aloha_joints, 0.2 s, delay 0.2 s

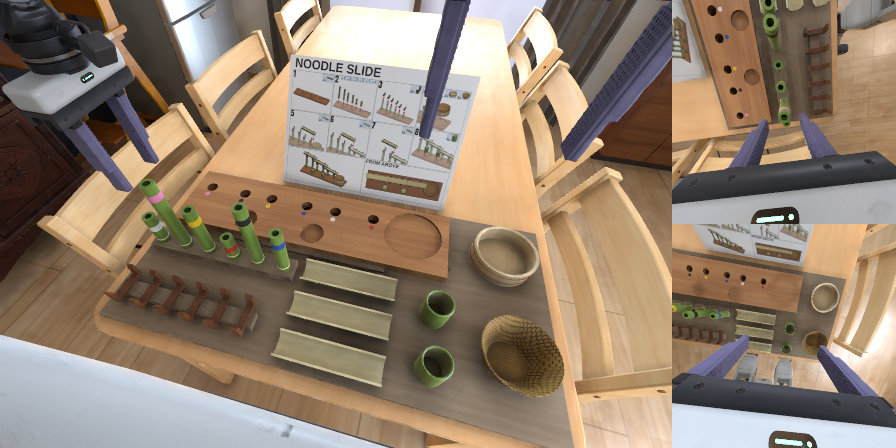R joints 126 22 -99 88 123 -96 65, 429 -76 1100, 1 1 -100, 0 -100 -1, 128. L joints 128 72 -124 100 101 -91 -66, 423 425 949, 0 0 -100, -100 1 0, 58. Torso joints 316. Base. Head 14 52. Camera 143 18 1278, 60 15 -79, 24 -97 0
[2.238, 1.264, -2.165, 1.750, 1.766, -1.587, -1.151, 0.45, 2.205, 0.390, -1.723, 1.541, 2.150, -1.680, 1.140, 1.00, 0.316, 0.000, 0.000, 0.000, 0.246, 0.907]

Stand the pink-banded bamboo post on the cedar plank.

[2.229, 1.265, -2.167, 1.753, 1.761, -1.577, -1.151, 0.39, 2.214, 0.663, -1.752, 1.717, 2.100, -1.718, 1.048, 1.00, 0.317, 0.000, 0.000, 0.000, 0.247, 0.905]
